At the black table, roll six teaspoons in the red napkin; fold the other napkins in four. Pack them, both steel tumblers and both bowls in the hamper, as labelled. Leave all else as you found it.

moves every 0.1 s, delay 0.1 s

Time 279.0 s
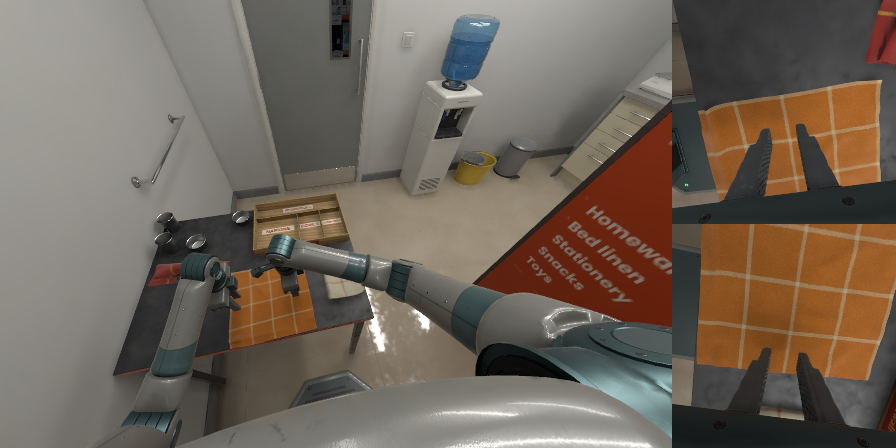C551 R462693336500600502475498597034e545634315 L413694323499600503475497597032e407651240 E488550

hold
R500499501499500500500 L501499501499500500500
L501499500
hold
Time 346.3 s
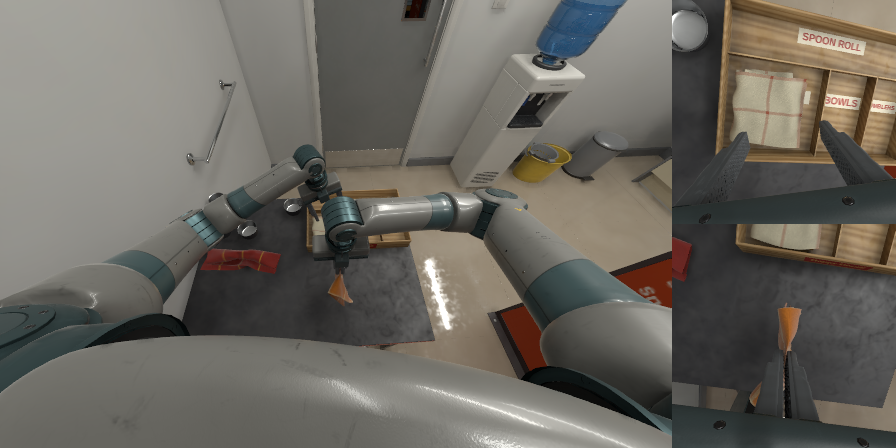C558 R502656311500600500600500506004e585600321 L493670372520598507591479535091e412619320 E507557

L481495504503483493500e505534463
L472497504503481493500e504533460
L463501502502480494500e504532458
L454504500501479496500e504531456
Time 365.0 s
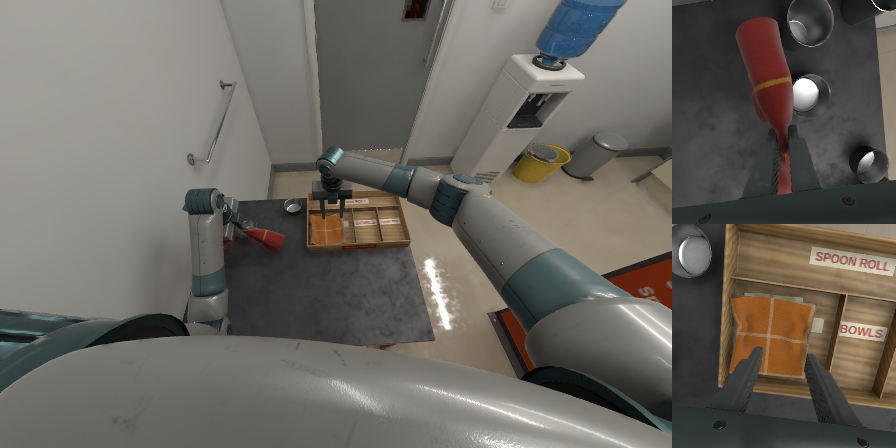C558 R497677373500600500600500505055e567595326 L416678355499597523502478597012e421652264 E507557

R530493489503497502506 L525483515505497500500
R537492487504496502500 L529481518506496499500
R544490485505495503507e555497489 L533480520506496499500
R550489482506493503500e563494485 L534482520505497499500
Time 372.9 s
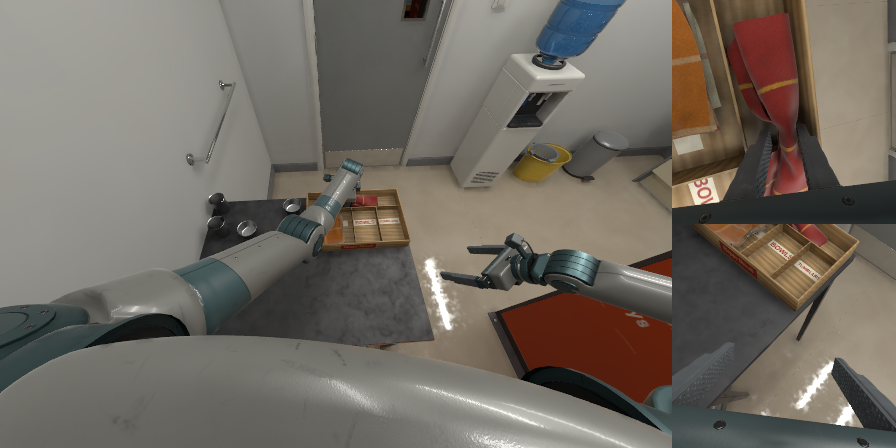C558 R593663320466584543579500562126e664564236 L510702411498596527495473596033e476619317 E507557

L499498498
hold
L498497498
L498492496
L499486495500500500503
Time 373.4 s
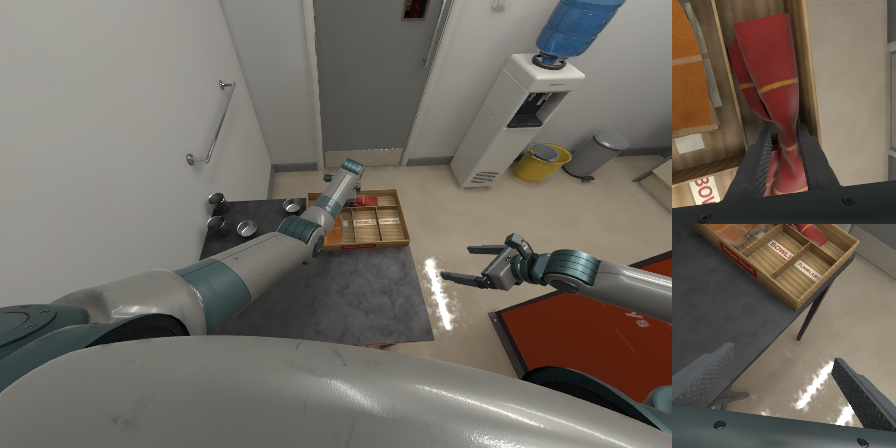C558 R593663320466584543579500562126e664564236 L511701411498596527495473596033e476620316 E507557

L499479493
L500474492500500500508e497507493
L499471491
L499471491500500500510
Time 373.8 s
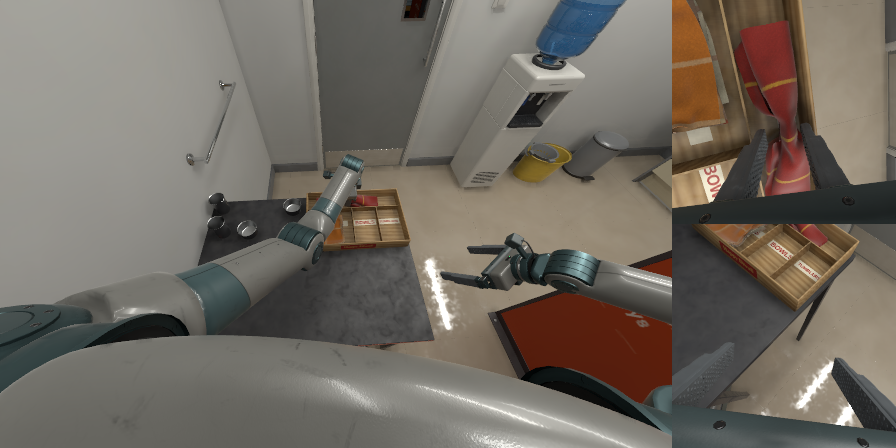C558 R593663320466584543579500562126e664564236 L511694409498596528495472596044e476623313 E507557

L499471492
L499471493500500500510
L498471492
L496471491500500500510
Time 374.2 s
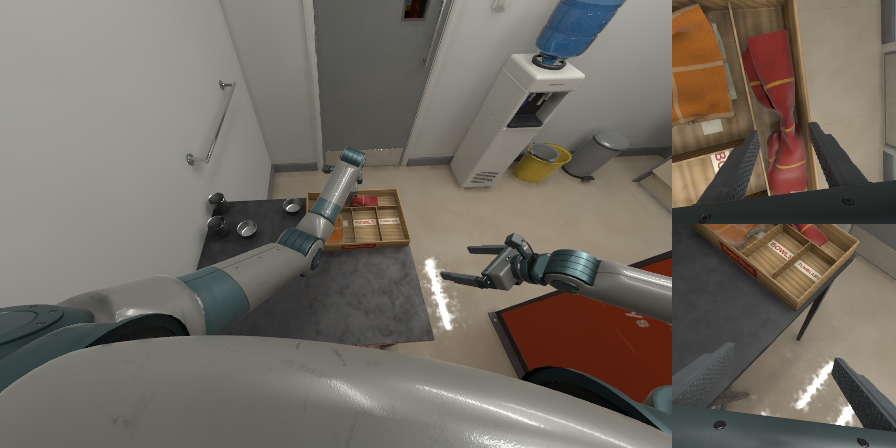C558 R593663320466584543579500562126e664564236 L511685407498596528495472596064e475625311 E507557

L493472491
L491473491500500500508
L490476491
L491479491499500500503
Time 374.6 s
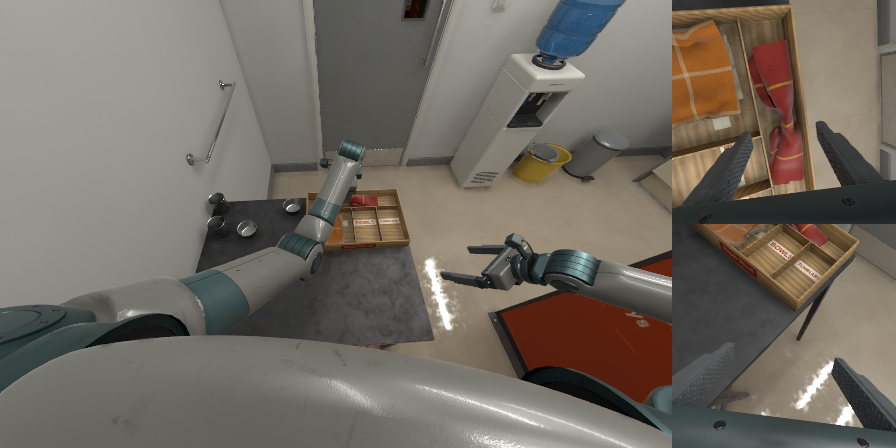C558 R593663320466584543579500562126e664564236 L509676404499596528495472596082e475627309 E507557

L493483493
L494486495
hold
hold
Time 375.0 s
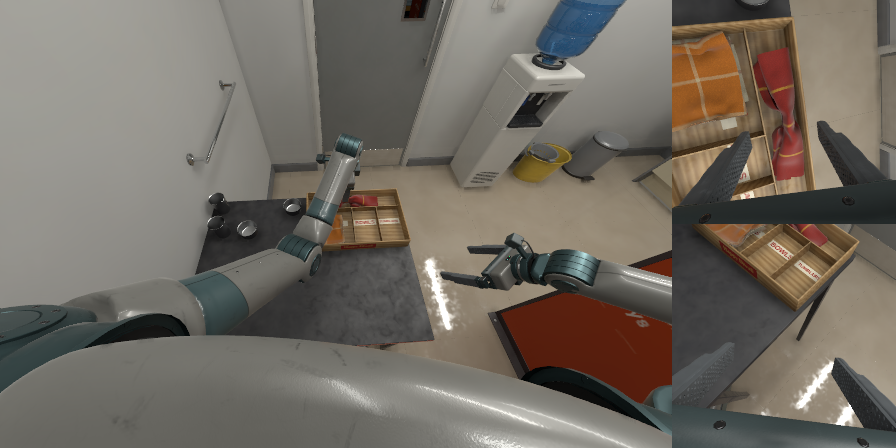C558 R593663320466584543579500562126e664564236 L507670402499596527495473596085e475628308 E507557

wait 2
L497499499
L487502499500500501500
L469508498499501503500
L444515496498503505500
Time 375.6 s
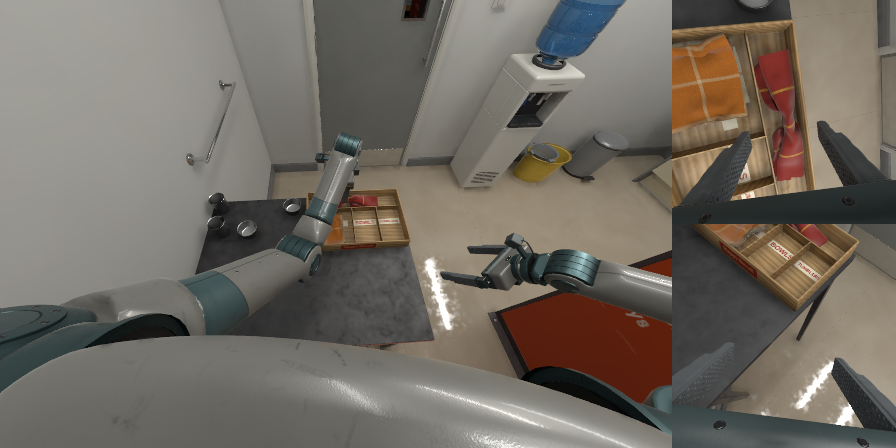C558 R593663320466584543579500562126e664564236 L506670402498596527495473596085e474628308 E507557

L418520493497504507500e462519492
L395523488496506509500e452523488
L376522483495506512500e445524484
L363519475494508514500e437524480
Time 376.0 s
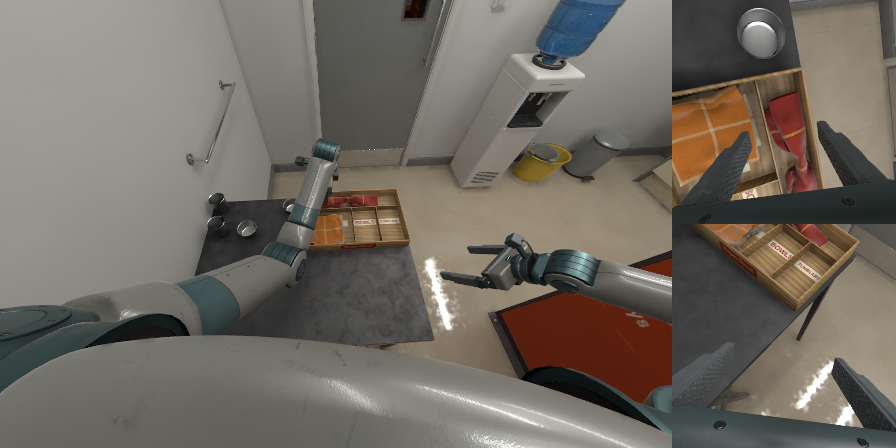C558 R593663320466584543579500562126e664564236 L482676400492597525501475597085e462634305 E507557

L355513468493508516500e432521476
L354505462493509516500e430518473
L358496458493509517500e431513472
L369489456492509516500e436509473
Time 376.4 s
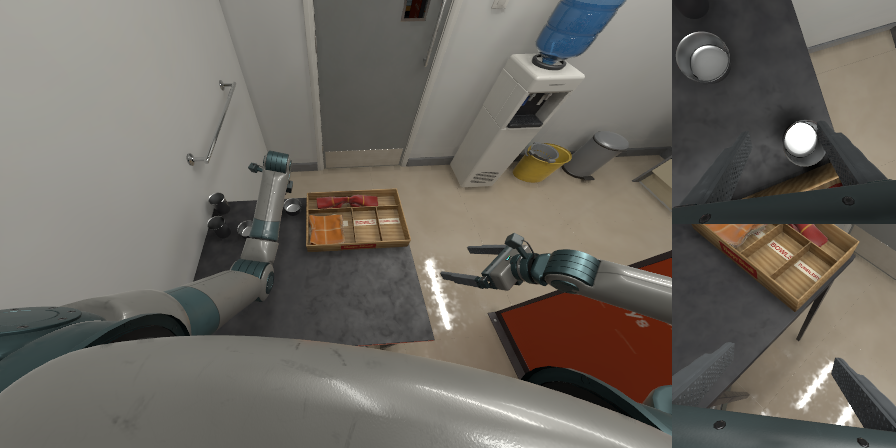C558 R593663320466584543579500562126e665564236 L436681391479596519514483598085e440642297 E507557

L386483458492508516500e443505475
L406481463493507514500e452502479
L429481470495505511500e463500483
L452486479496503507500e475499489
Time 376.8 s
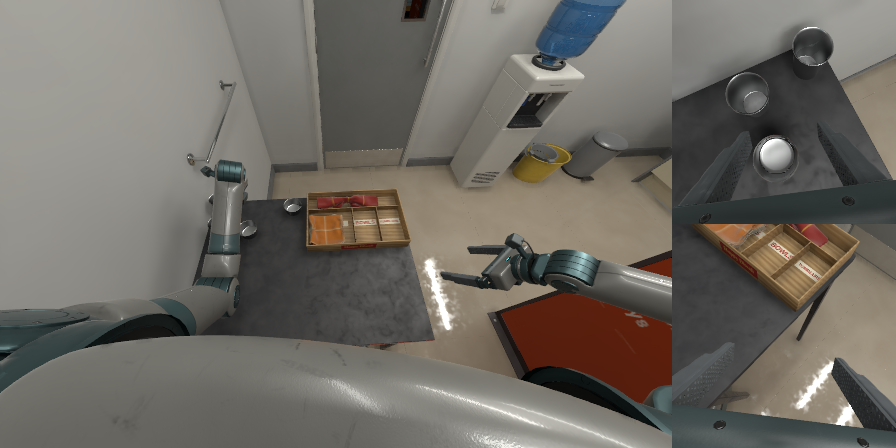C558 R594663321466584543579500562126e665564237 L396677377464592515526495596085e421645288 E507557

L474491488
hold
hold
L499499499500500501500
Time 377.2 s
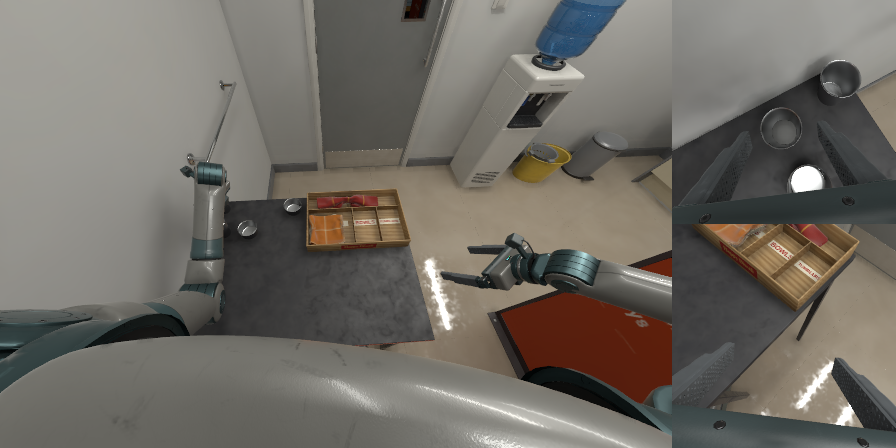C558 R594663321466584543579500562126e665564237 L384673372459590513529500596085e414645285 E507557

hold
hold
hold
hold
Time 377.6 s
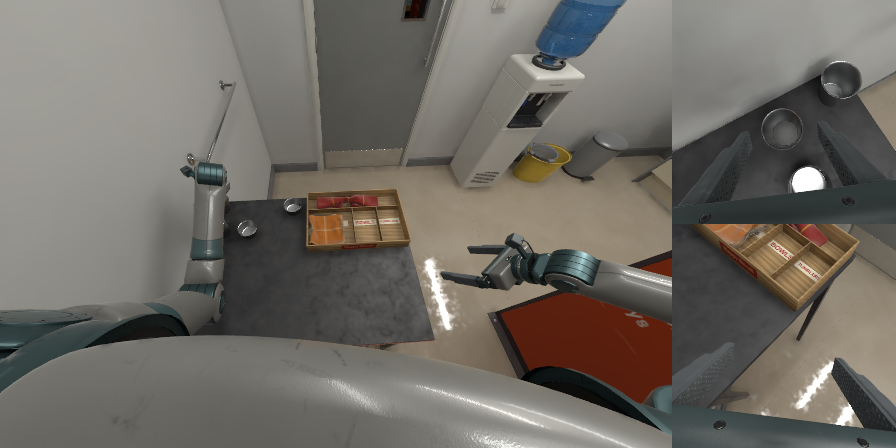C558 R594663321466584543579500562126e665564237 L384673372458590513529500596085e414645285 E507557

hold
L500501500
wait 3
L497506499
L496512498
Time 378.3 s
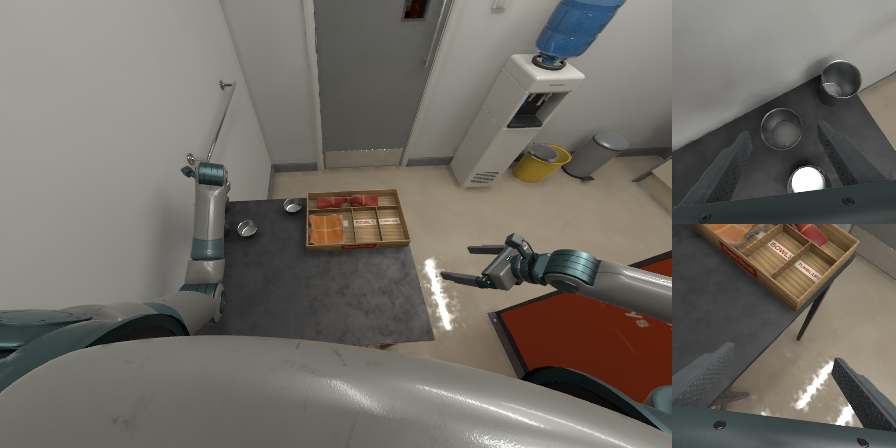C558 R594663321466584543579500562126e665564237 L384673372458590513529500596085e414645285 E507557

L494519498
L493522498
L491524500
L490524500
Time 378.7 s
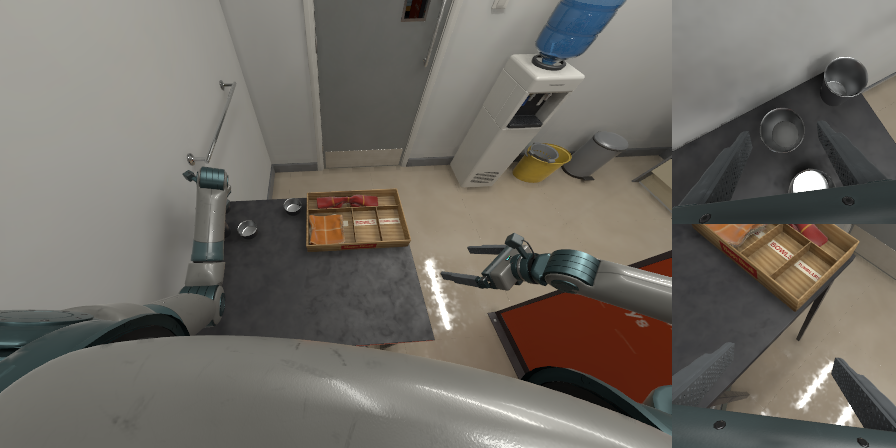C558 R594663321466584543579500562126e665564237 L383679372458590513529500596085e414645283 E507557

L490522501
L490520501
L492516501
L493512501
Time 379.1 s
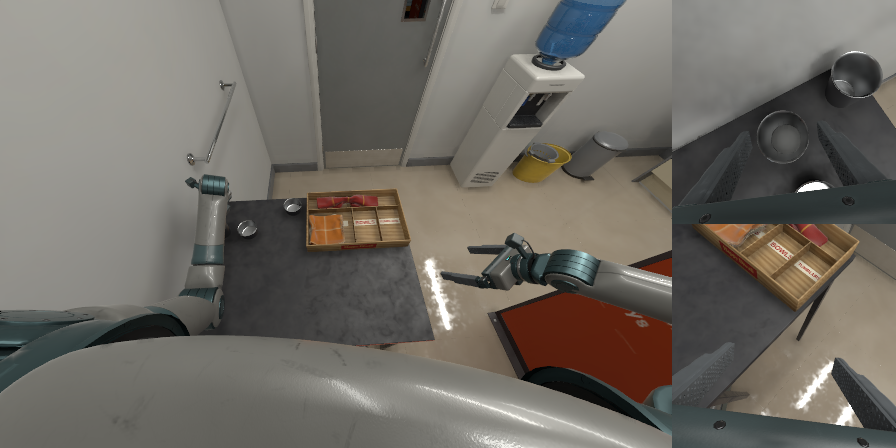C558 R594663321466584543579500562126e665564237 L380687373458590512529500596085e414646282 E507557

L496507500
hold
hold
hold
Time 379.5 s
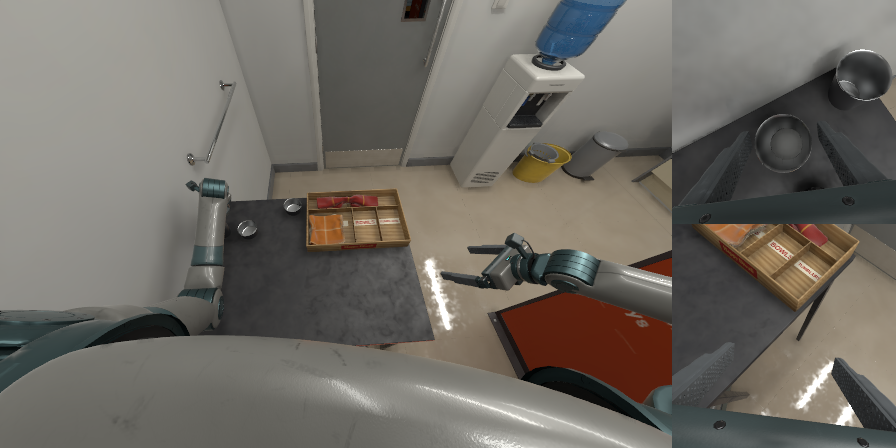C558 R594663321466584543579500562126e665564237 L378690373458590513529500596085e413646281 E507557

L500499499500500500494
hold
hold
L499499500
L499499500500500500494
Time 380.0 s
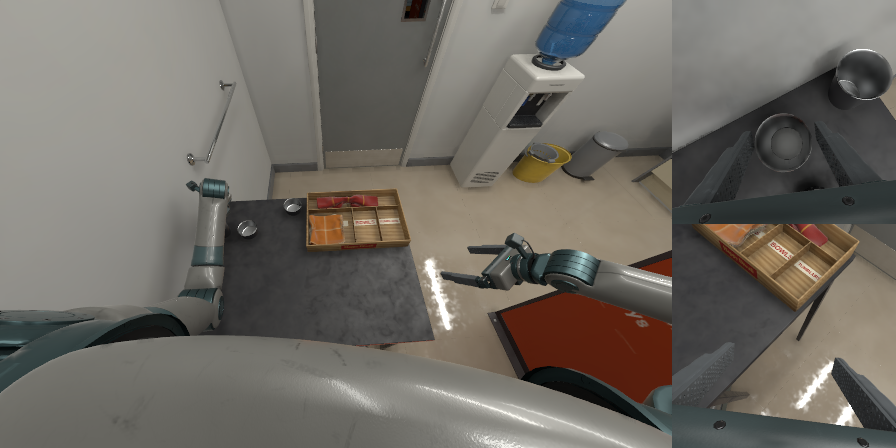C558 R594663321466584543579500562126e665564237 L378690373458590512529500596079e413646281 E507557

hold
hold
hold
L499500499500500500493
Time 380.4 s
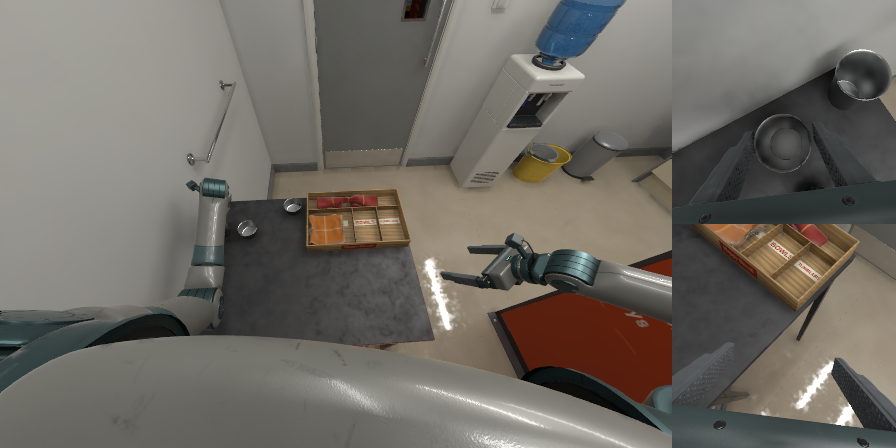C558 R594663321466584543579500562126e665564237 L378690373458590512529500596073e413646281 E507557

hold
hold
hold
L499499499500500500493
hold
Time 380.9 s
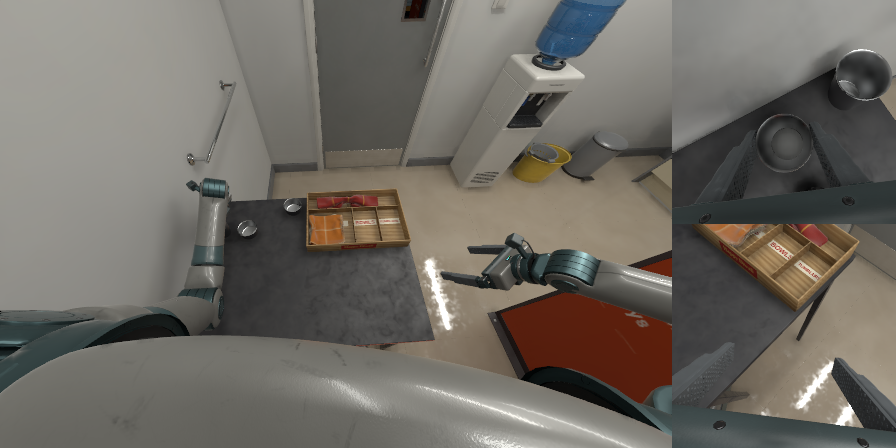C558 R594663321466584543579500562126e665564237 L378690373458590512529500596066e413646282 E507557

hold
hold
L500499499501500499493
hold
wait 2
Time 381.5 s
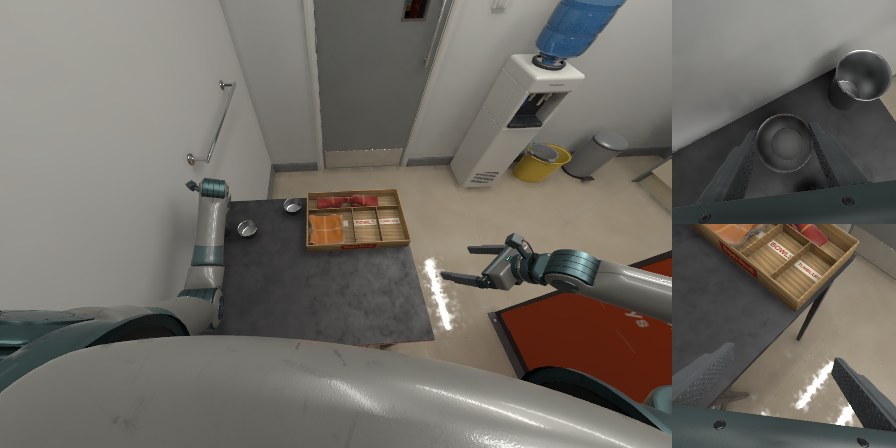C558 R594663321466584543579500562126e665564237 L378690373458590513529500596064e413646281 E507557

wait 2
L500493499
L500486499
L501476500
L502470500
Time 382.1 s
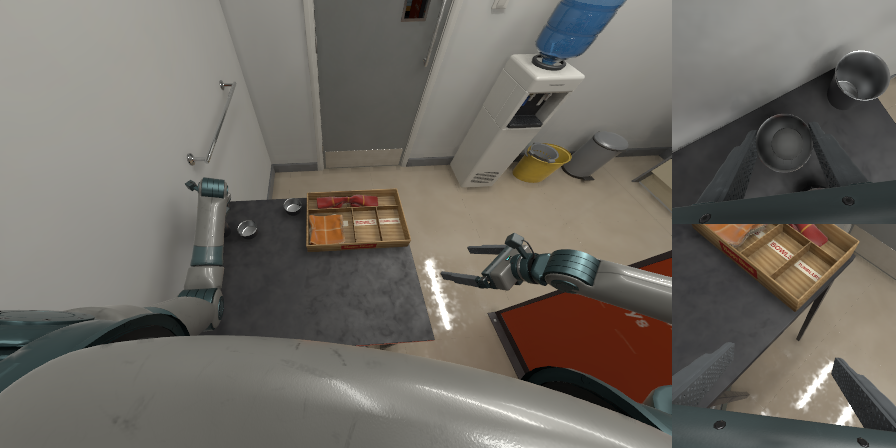C558 R594663321466584543579500562126e665564237 L378688373458590513529500596064e413646281 E507557

L505468500499501500500
L508470499499502500500
L515477499499504500500e500498506
L523483500500506500500e503500502
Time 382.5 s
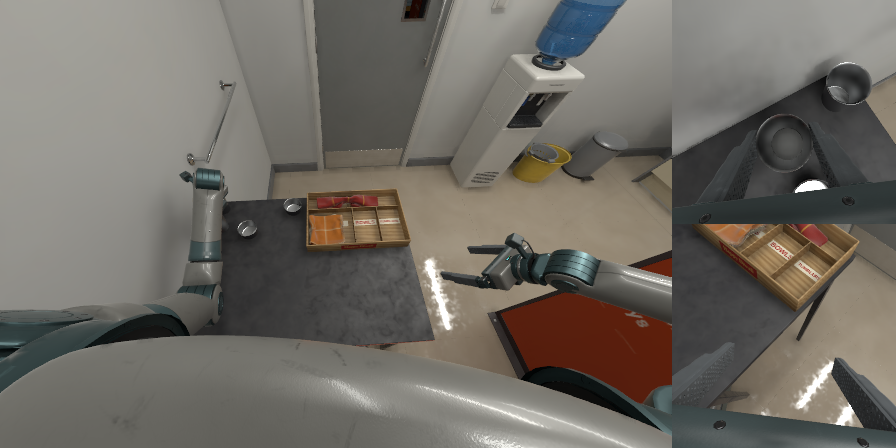C558 R594663321466584543579500562126e665564237 L380678373459590513530500595064e413645284 E507557

L534488501500509500500
L543491502500511500500
L551492502500513500500
L555492502500515500500
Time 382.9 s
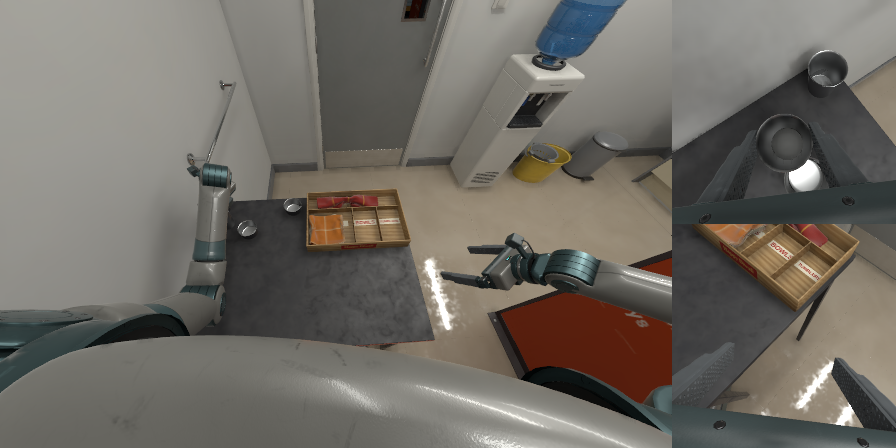C558 R594663321466584543579500562126e665564237 L390673374460590517538500592064e415645284 E507557

L556492502500516500500
L557492502500515500500e517503500
L556492502500515499500
L557493502500515499500
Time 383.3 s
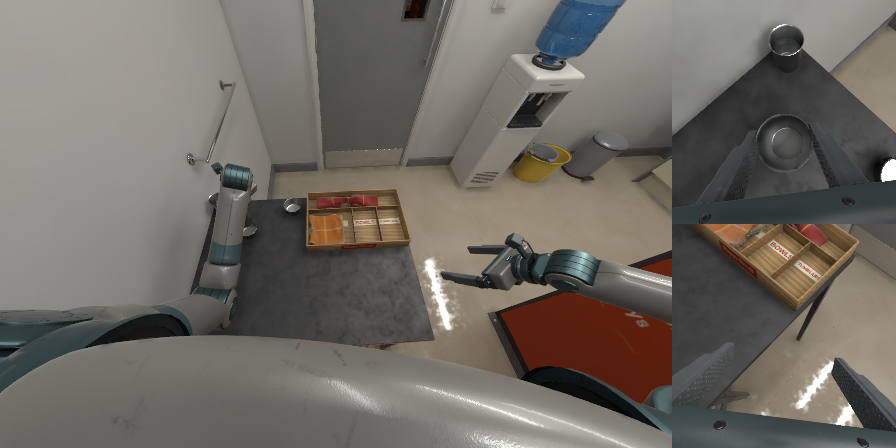C558 R594663321466584543579500562126e665564237 L409671375463590524554500584064e421647283 E507557

L557492503500516499500
L557493503500516500500
L557493504500515500500
L557496504500515499500
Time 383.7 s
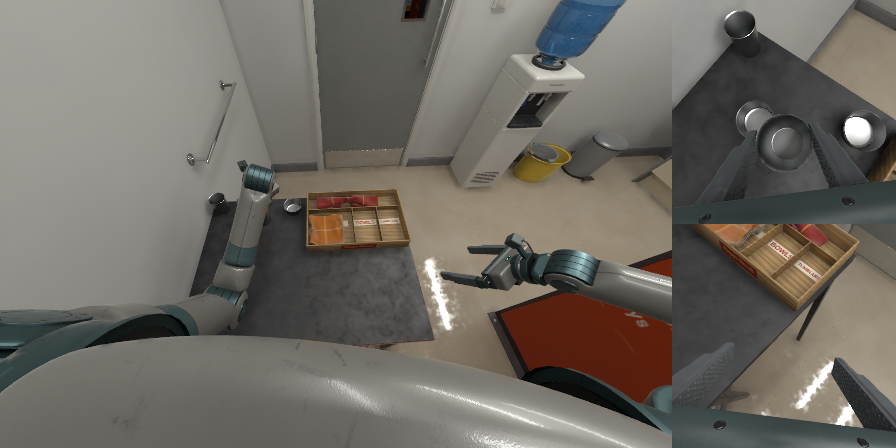C558 R594663321466584543579500562126e665564237 L428669376468590530568500573064e428648284 E507557

L558498506500514499500e521499508
L557499507500515499500
L557499508500514499500
L557499507500515499500
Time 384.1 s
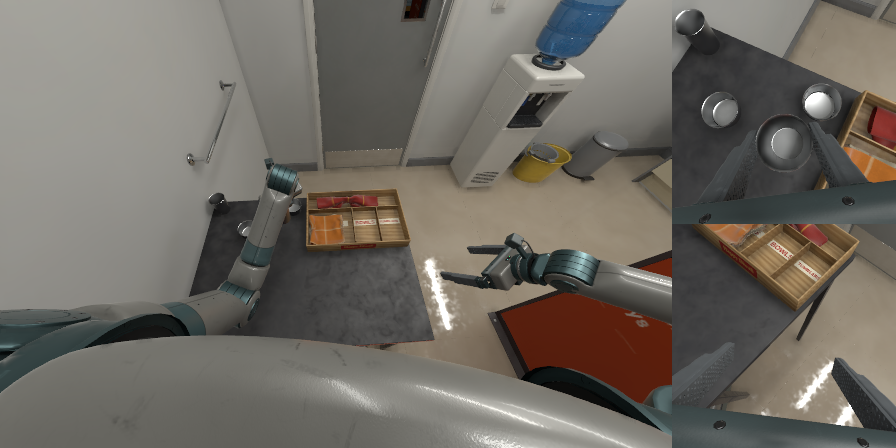C558 R593663321466584543579500562126e665564237 L448668378473590535580501561064e435647286 E507557

L558499507500514499500
L558499507501515500500
L558498507501515500500
L557499507500515500500
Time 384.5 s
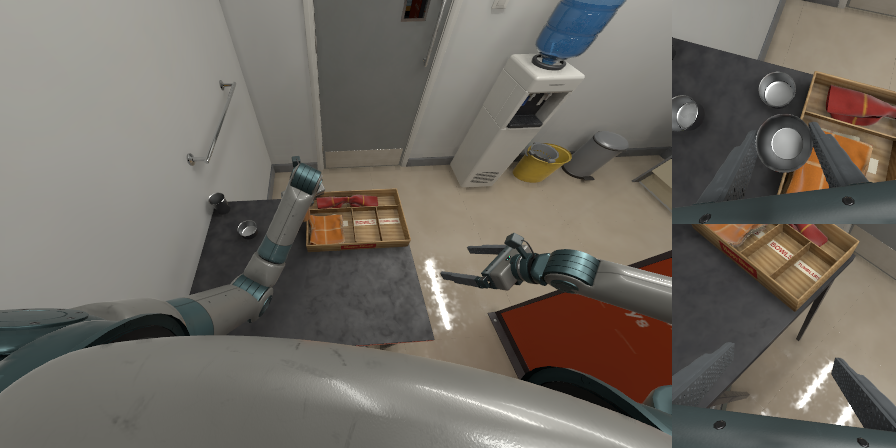C558 R593663321466584543579500562126e665564237 L468668381479590538589500547064e443646289 E507557

L557499507500514499500e523492513
L557499507500514499500
L558500506500514499500
L558499507500515499500
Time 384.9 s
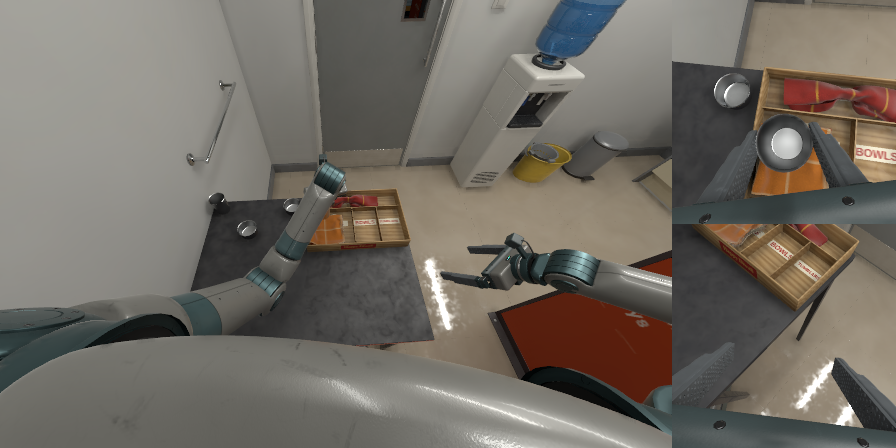C558 R593663321466584543579500562126e665564237 L487668383486590541595501531064e451644293 E507557

L558499506500515499500
L558498507501515499500
L558499506501515499500
L558498507501515499500
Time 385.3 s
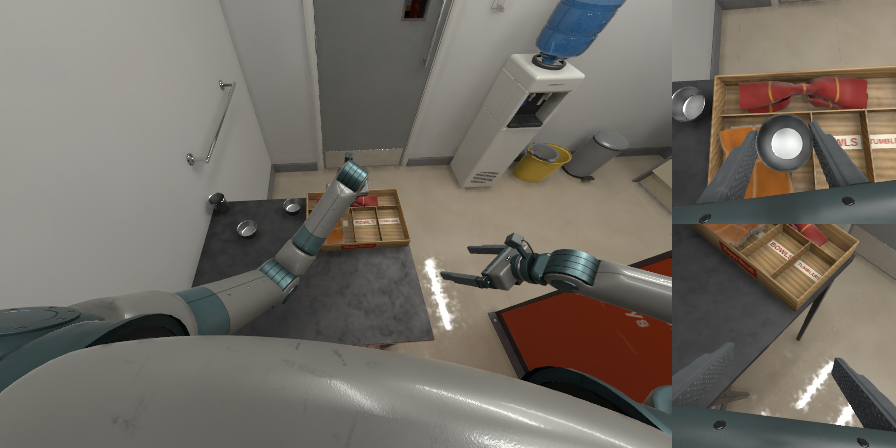C558 R593663321466584543579500562126e664564237 L507668386493590543599501514064e460640297 E507557

L557499506500514500500
L557498506500514500500e527480516
L555499505500514499500
L552498505500513499500e520478519
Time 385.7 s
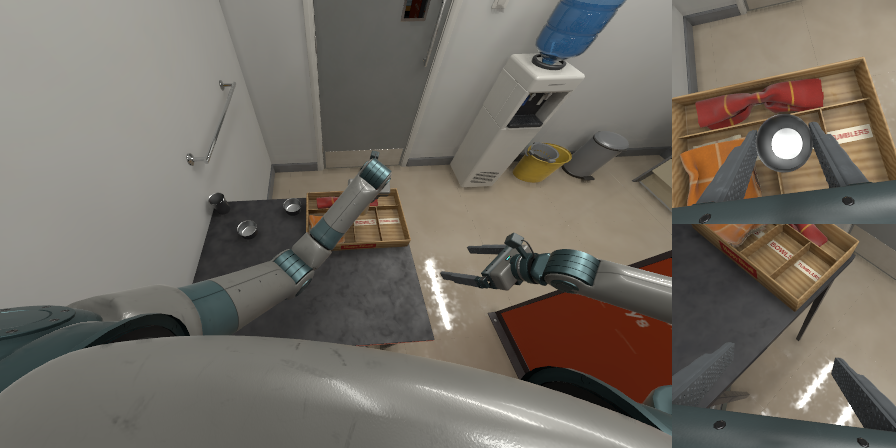C558 R593663321466584543579500562126e664564237 L527668388500590543600501498064e470635301 E507557

L548499504500512499500e516478521
L543500504500510499500e516478520
L536503503500508499500e514480517
L531505502e513481514
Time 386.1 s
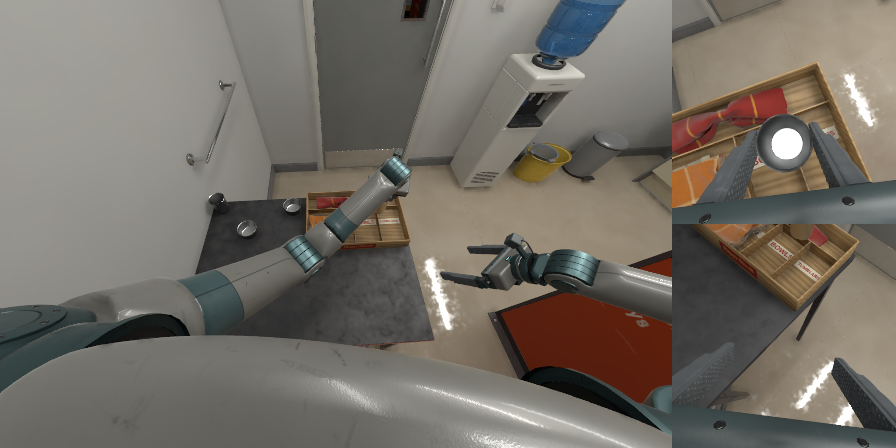C558 R593663320466584543579500562126e664564237 L544669390506590543599501484064e476628307 E507557

L524507501e512484511
L520508500e511485510
L515506500e508487509
L511504500e506489508
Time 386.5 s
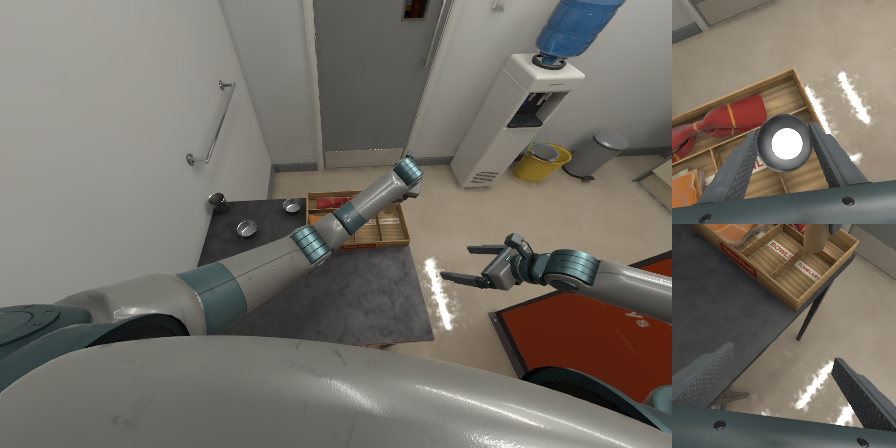C558 R593663320466584543579500562126e664564236 L554671391509590543598500480064e480622311 E507557

L506502499e504492506
hold
hold
hold
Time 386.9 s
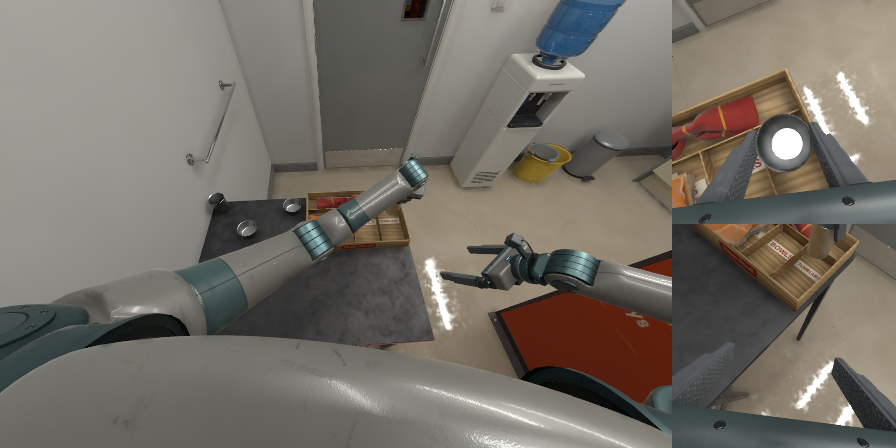C558 R593663320466584543579500562126e664564236 L557673391509590543598500480064e481620313 E507557

hold
hold
L498498499
L498497499
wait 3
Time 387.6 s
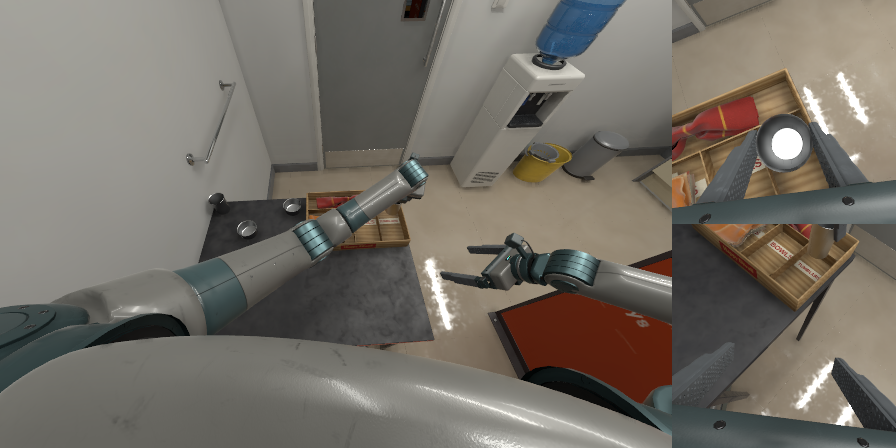C558 R593663320466584543579500562126e664564236 L557673391509590543598500480064e481620313 E507557

L499504500
L499509500
L499514499
L499516499
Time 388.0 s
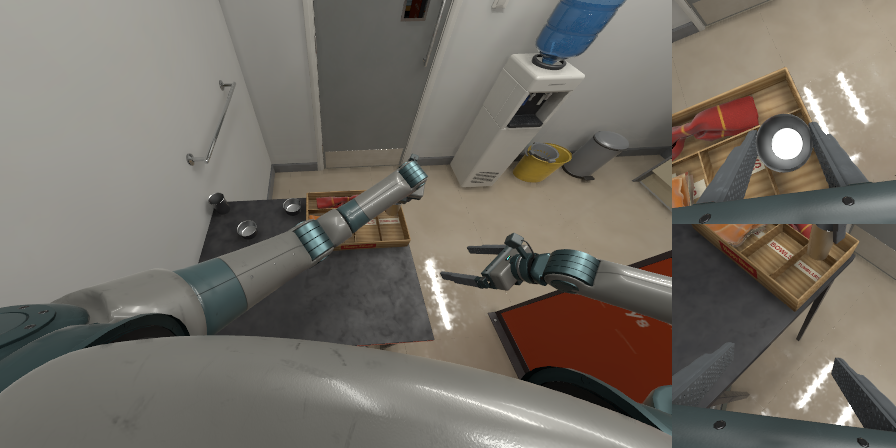C558 R593663320466584543579500562126e664564236 L557675392509590543598500480064e481620313 E507557

L498517499
L498517499
L498518498
L499517498
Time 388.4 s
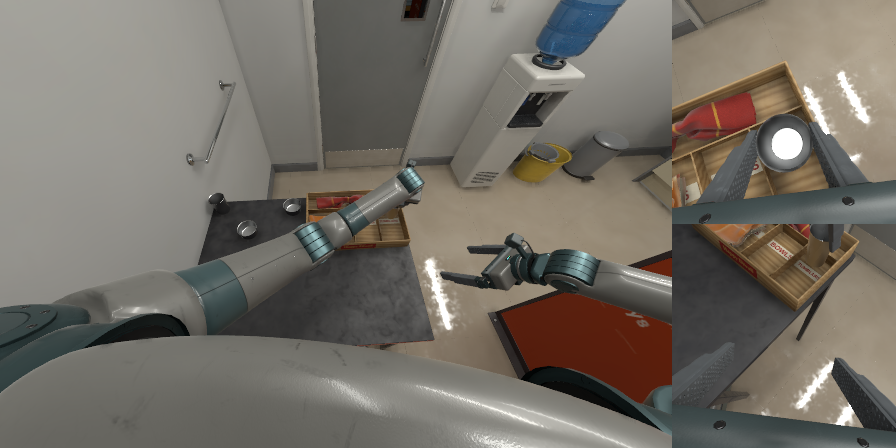C558 R593663320466584543579500562126e664564236 L557681392509590543598500480064e482621312 E507557

L499516499
L499513499e502496503
L499510499e500495506
L499506499e499494507
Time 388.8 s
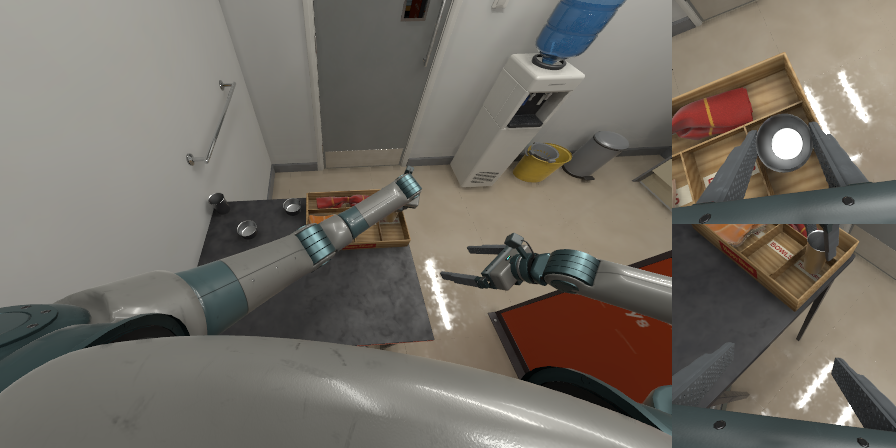C558 R593663320466584543579500562126e664564236 L557687391509590543598500480064e482621311 E507557

L498504499
hold
hold
L499498499
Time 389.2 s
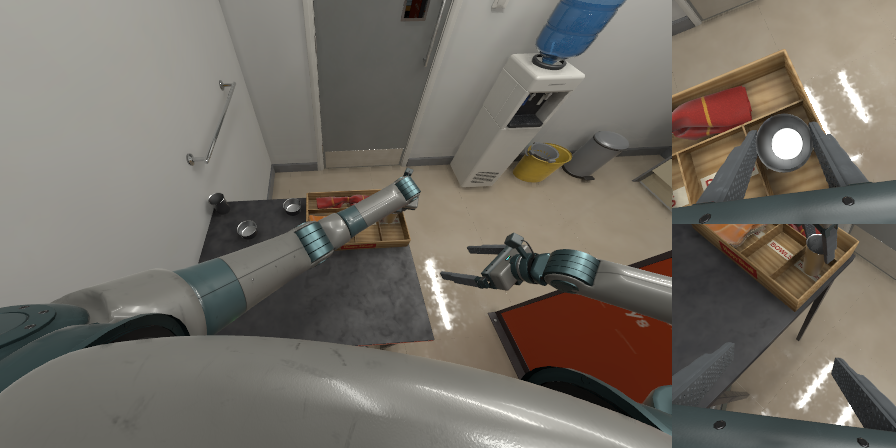C558 R593663320466584543579500562126e664564236 L557688391509590543598500480064e481620313 E507557

hold
hold
L499498499500501500504
hold
L499498499500500500520
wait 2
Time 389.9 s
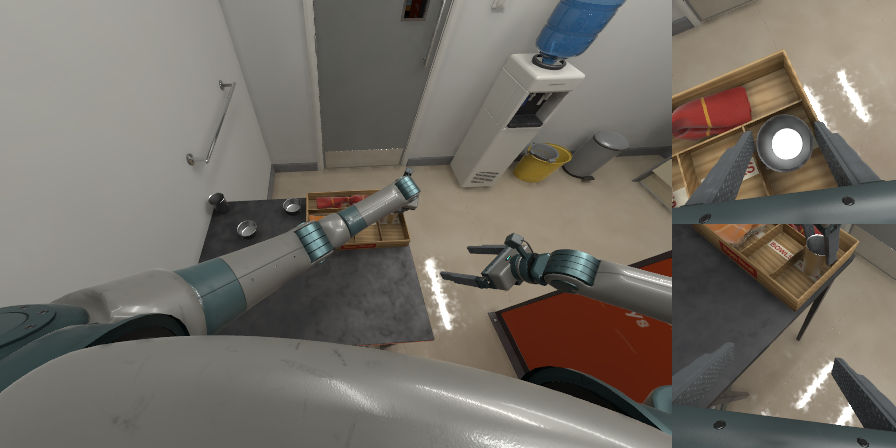C558 R593663320466584543579500562126e664564236 L557688391509590542598500479085e481620313 E507557

hold
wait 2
L498496498
L498491496
L497484494
